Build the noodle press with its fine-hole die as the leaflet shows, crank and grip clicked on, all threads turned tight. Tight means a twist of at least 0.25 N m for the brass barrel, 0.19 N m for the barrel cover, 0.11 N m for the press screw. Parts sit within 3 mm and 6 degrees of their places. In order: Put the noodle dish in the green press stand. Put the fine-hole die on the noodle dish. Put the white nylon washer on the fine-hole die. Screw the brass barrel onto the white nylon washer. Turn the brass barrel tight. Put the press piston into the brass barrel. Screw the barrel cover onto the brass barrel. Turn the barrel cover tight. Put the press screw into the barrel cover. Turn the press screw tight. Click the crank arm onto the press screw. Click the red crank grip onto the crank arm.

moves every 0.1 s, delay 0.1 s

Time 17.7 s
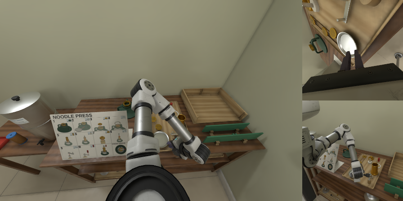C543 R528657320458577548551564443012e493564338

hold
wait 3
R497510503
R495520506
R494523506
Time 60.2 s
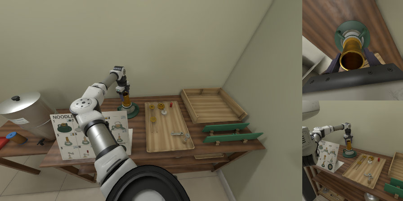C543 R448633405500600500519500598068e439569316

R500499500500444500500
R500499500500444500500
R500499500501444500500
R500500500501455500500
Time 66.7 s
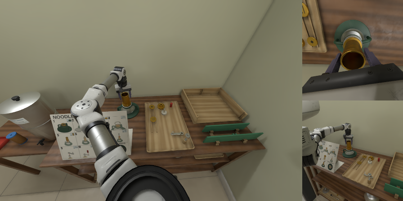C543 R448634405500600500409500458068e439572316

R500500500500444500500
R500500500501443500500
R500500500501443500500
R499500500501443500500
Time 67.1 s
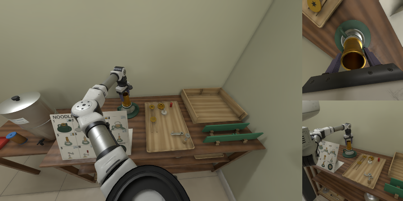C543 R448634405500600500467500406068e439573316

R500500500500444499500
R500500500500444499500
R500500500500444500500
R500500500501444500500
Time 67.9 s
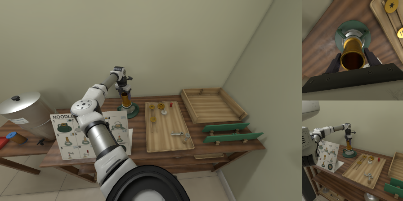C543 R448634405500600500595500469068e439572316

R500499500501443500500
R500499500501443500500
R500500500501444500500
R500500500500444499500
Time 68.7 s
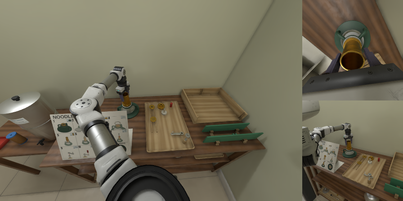C543 R448634405500600500528500596068e439570316

R500500500500444500500
R501500500500444500500
R500500500501443500500
R500500500501447500500
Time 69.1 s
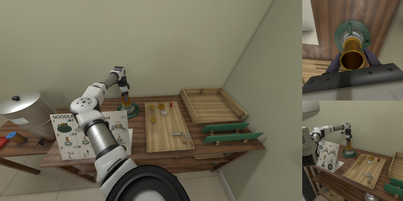C543 R448634405500600500451500587068e440569316

R499500500500466500500
R500500500500486500500
hold
R500500500500500500486
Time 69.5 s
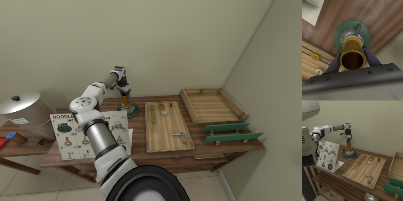C543 R448634405500600500420499560068e439568316

hold
hold
hold
hold
hold
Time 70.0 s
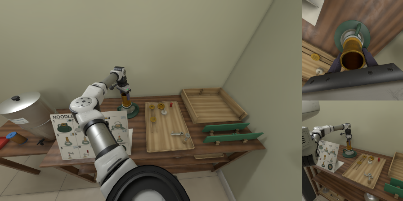C543 R448634405500600500420500560058e440568316

hold
R500500500500500500495
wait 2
R500501500500508500500
R500503500500519500500
R500503500500534501500
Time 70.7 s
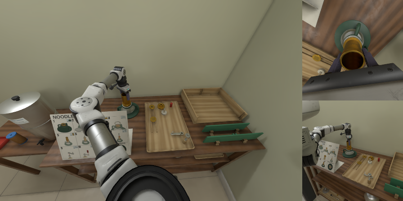C543 R448634405500600500425500566058e440569316

R500503500500546501500
R499503500500554501500
R499503500500555500500
R499503500500555500500
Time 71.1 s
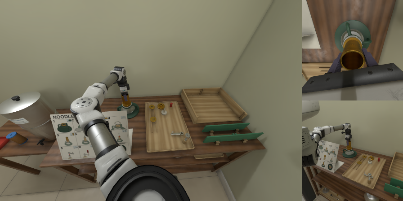C543 R448634405500600500490500599058e439569316

R499503501500555500500
R500503501500556500500
R500503501500556500500
R500503501500555500500
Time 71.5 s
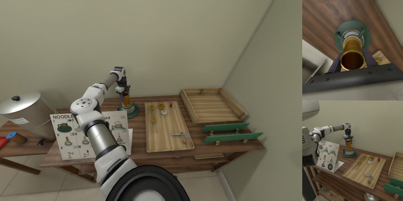C543 R448634405500600500555500584058e439570316

R500503501500555501500
R500503501500555501500
R500503501500556501500
R500503501499556501500
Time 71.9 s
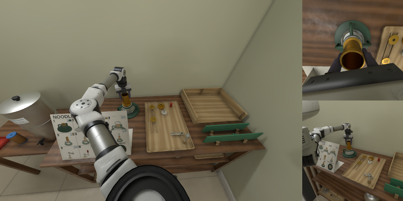C543 R448634405500600501599500512058e439571316

R500503501499555501500
R500503501500555501500
R500503501500556501500
R500503501500556501500
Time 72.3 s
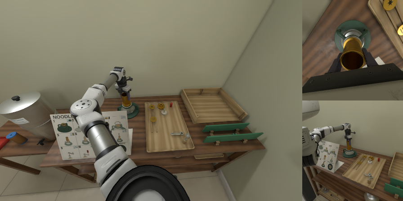C543 R448634405501600500579500439058e439571316

R501503501500555501500
R501503501500555501500
R501503501500556501500
R501503501500556501500
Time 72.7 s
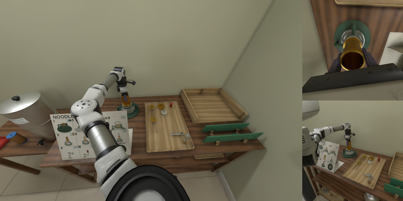C543 R448634405500600500523500403058e439572316

R501503501500555500500
R501503500500555500500
R501503500500556500500
R501503500500556500500
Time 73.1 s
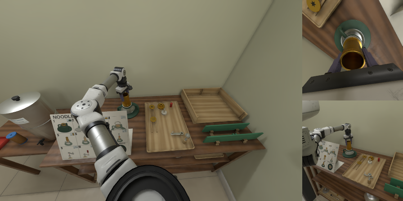C543 R448635405500600500440500420058e439572316

R501503500499555500500
R500502500500556500500
R501502500499553500506
R501501500500535500505
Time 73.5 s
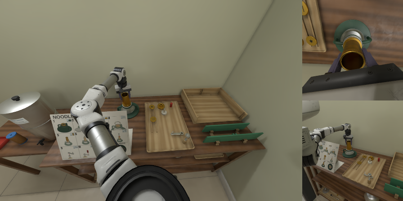C543 R448635405500600500402500482058e439573315

R500501500
R500501500500504500500
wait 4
R500501500500501501511
hold
hold
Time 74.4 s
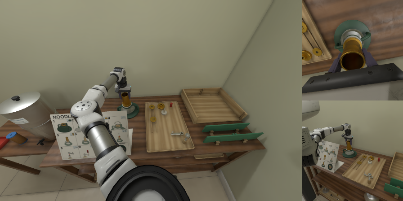C543 R448635405500600501400500495057e439573315

hold
R500500500500500500500
hold
hold
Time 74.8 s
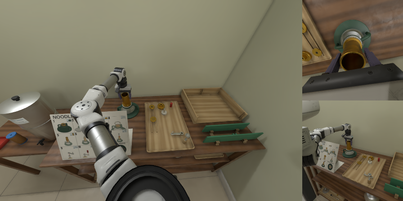C543 R448635405500600501400500496068e439573315

hold
R500486500
R500471500
R500460500
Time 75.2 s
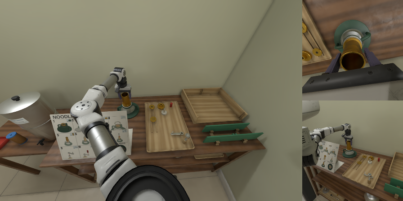C543 R448632405500600501400500496068e439570315

R503459500500499500461
R515467496499495500500
R530478493499489500500
R542493491500485500500e500498500
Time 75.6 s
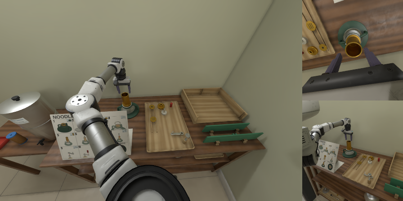C543 R452617404500600500400500491068e440563315

R549504492500482500500
R552513494500481499500
R552516496500481499500
R552518496500482500500
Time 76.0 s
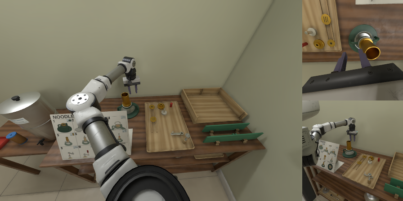C543 R469618401500600500405500469029e441564316

R552517497500482500500
R552518497500481500500
R552519497500481499500
R551520496500481499500
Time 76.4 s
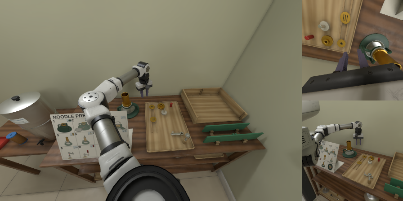C543 R493626400499600500418500443029e449567323

R549522495500481500500
R547524494500481500500
R545527493500481500500
R542529493501482499500
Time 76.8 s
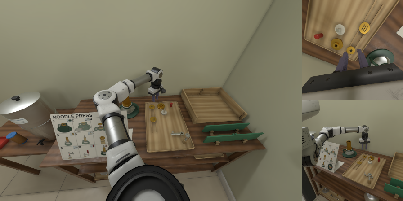C543 R511634398499600500434499425029e456570328

R538527492501483499500
R529521494500487500500
R519513496500491500500
R509506498
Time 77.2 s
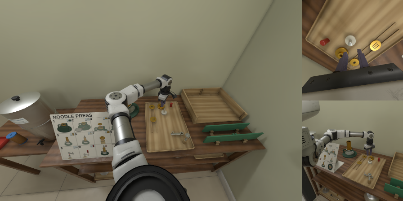C543 R527646395499600500454500411029e465576332

R503502499
hold
hold
hold
hold
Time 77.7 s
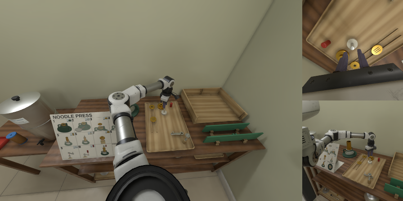C543 R528647395500600500456500410029e465576332

hold
R500511501
R500521501
R501523501
R501517501
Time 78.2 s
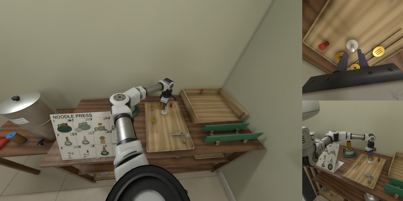C543 R529652395500600500456500410029e466578332

R500513500
R499510500
R500506500
hold
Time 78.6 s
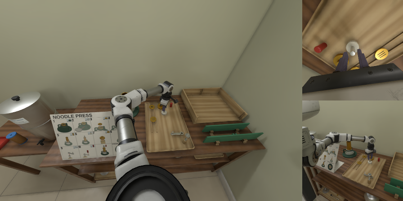C543 R529657395500600500456500410029e467581332

R500500500
R500500500500499500471
hold
R500500500500500500500
hold
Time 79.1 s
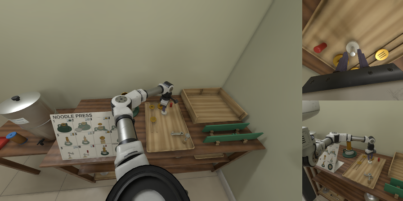C543 R529657395500600500457500410029e467582333

hold
hold
hold
hold
R496486502500498500500
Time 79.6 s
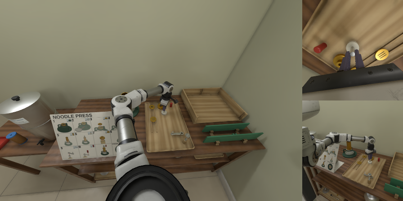C543 R529657395500600500457500410015e467582333

R491471503500494500500
R480461507500487500500
R471459510500481500500
R464459513500478500500
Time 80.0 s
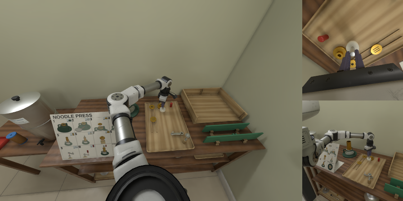C543 R523646397500600500468500405015e464577332

R462460512500477500500
R459462510500477500500
R457464509500477500500
R455468507500477500500
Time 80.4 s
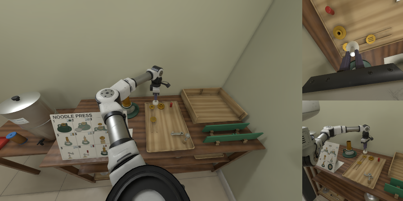C543 R505628402500600500504500400015e456567327

R453471506500477500500
R452471506500477500500
R452471506500477500500
R452471506500477500500
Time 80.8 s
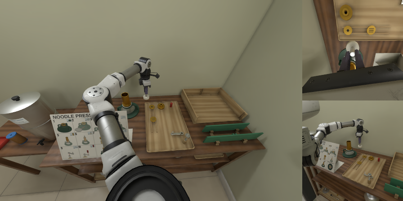C543 R485616404500600500537500407015e449561322

R452473506500477500500
R451475505500477500500
R450479503500477500500
R449487499500478500500
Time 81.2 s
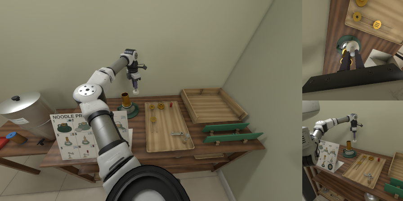C543 R465606406500600500565500424015e446556319

R451496497500480501500
R461502496500485501500
R475504497500490500500
R488503498500495500500
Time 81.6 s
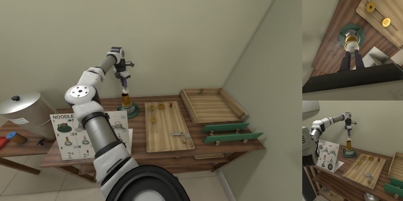C543 R450605405500600500580500439015e443556316

hold
hold
hold
hold
hold
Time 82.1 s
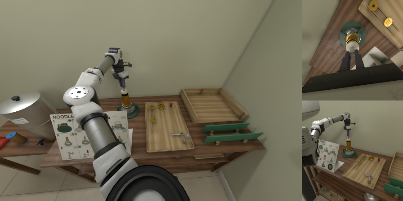C543 R448606405500600500581500442015e442556316

hold
R500508499
R499515499
R498517499
R499512500
R500509499
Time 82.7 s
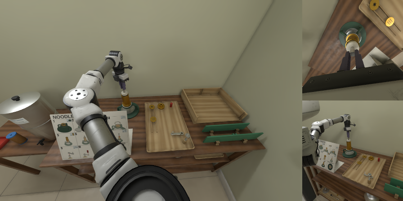C543 R448611404500600500581500442015e441559315

R500507500
R500504500
hold
hold
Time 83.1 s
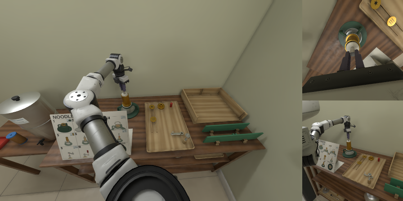C543 R448614404500600500581500442015e440560315

hold
R500510500
R500520500
R500528500
R500528500
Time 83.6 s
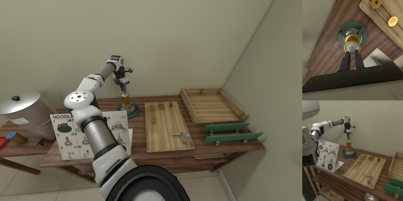C543 R448619404500600500581500442015e440563315

R500525500
R500520500
R500515500
R500512500501500500510
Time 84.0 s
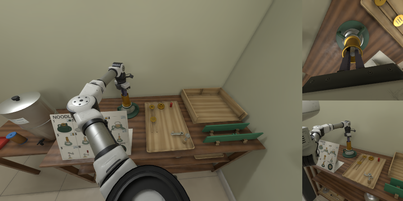C543 R448628404500600500581500442015e439567315

R500507500501500501508
hold
R500500500
hold
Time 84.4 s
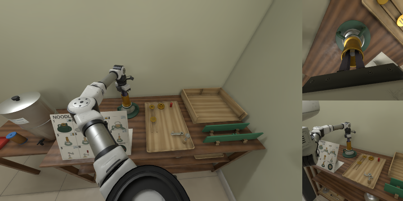C543 R448631404499600501581501442025e439568315

hold
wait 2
R500487500
R500472500
R500459500500500500500
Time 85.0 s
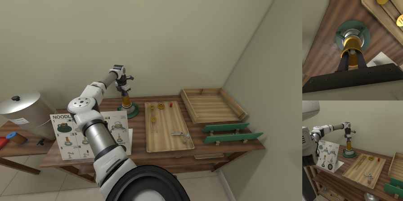C543 R448628404500600501581501442023e439565315

R502459500500499499522
R513470504500495499500
R524486508500490500500
R535503511499485500500
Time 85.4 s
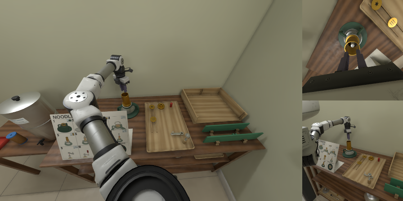C543 R451614405500600501584500445023e442560317

R539514512500482500500
R542520511500481500500
R542522509500481500500
R542523507500481500500
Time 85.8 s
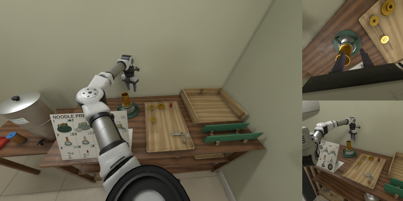C543 R467619410500600500595500468045e450562323

R542523504500481500500e515513511
R541523503501481500500
R541524503501481500500
R541524503500481500500
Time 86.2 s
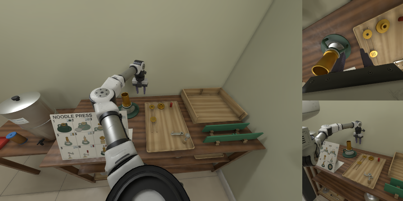C543 R484629412500600500600500495045e456567327

R542525503500481500500
R541525503500481500500
R540525503501481500500
R540526503501481499500
